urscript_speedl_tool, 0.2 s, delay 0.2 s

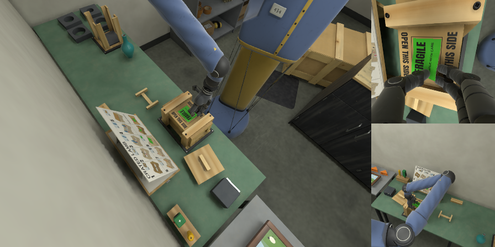R 112 862 479, -22 96 -17, 74 28 61, 13, tips 0 -19 176, 15 19 179, -15 14 178. Base. Camera 1059, 6 90 43, 100 -6 0

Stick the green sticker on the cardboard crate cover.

speedl(in_tool([0.000, 0.026, -0.016, 0.23, 0.00, -0.01]), a=5)
rq_move(235)
set_thumb([0.000, 0.000, 0.000])
set_index([0.000, 0.000, 0.000])
set_middle([0.000, 0.000, 0.000])
set_base([0.000, 0.000, 0.00])
